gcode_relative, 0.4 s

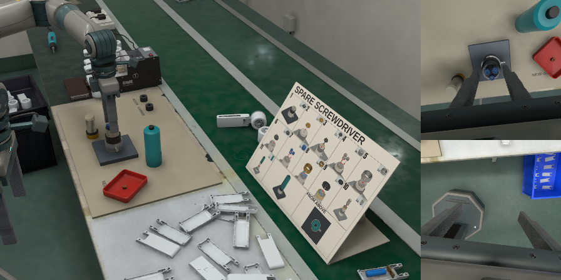R 408 -309 236, 0 0 -100, 0 -100 0, 128. L 596 196 113, 0 0 -100, 22 -98 0, 54. Base. Camera 651 -1083 897, 16 81 -56, 98 -19 0

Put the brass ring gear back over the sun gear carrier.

T2 G91 G1 X-19.8 Y28.6 Z24.1 A0.0 B0.2 C4.6 S53.7
